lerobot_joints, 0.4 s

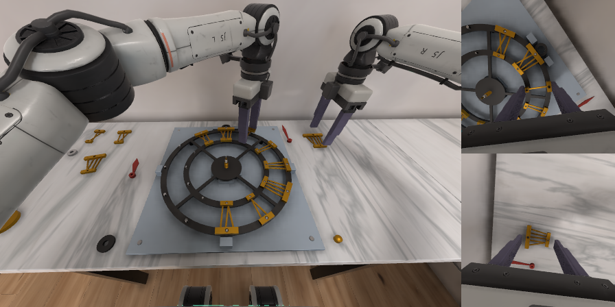R joints 105 42 -98 72 -80 95 117, 555 -299 40, 0 0 -100, -100 -6 0, 82. L joints 106 -9 -98 45 -71 94 -66, 536 -56 57, 0 0 -100, 88 -48 0, 67. Torso joints 206. Base. Head 0 46. Camera 151 0 356, 70 0 -72, 0 -100 0
{"right_j1.pos": 104.7, "right_j2.pos": 41.7, "right_j3.pos": -98.1, "right_j4.pos": 72.4, "right_j5.pos": -80.0, "right_j6.pos": 95.0, "right_j7.pos": 117.1, "right_grip.pos": 64, "left_j1.pos": 105.9, "left_j2.pos": -9.1, "left_j3.pos": -98.5, "left_j4.pos": 44.8, "left_j5.pos": -71.3, "left_j6.pos": 93.6, "left_j7.pos": -65.6, "left_grip.pos": 52, "t1.pos": 205.9, "forward.pos": 0.0, "left.pos": 0.0, "turn_left.pos": 0.0, "pan.pos": -0.1, "tilt.pos": 45.9}

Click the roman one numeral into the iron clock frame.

{"right_j1.pos": 102.9, "right_j2.pos": 42.1, "right_j3.pos": -98.5, "right_j4.pos": 73.1, "right_j5.pos": -80.9, "right_j6.pos": 93.0, "right_j7.pos": 117.4, "right_grip.pos": 64, "left_j1.pos": 105.2, "left_j2.pos": -8.7, "left_j3.pos": -98.8, "left_j4.pos": 45.5, "left_j5.pos": -71.6, "left_j6.pos": 92.9, "left_j7.pos": -65.4, "left_grip.pos": 45, "t1.pos": 205.9, "forward.pos": -0.1, "left.pos": 0.0, "turn_left.pos": 0.0, "pan.pos": -0.1, "tilt.pos": 45.8}
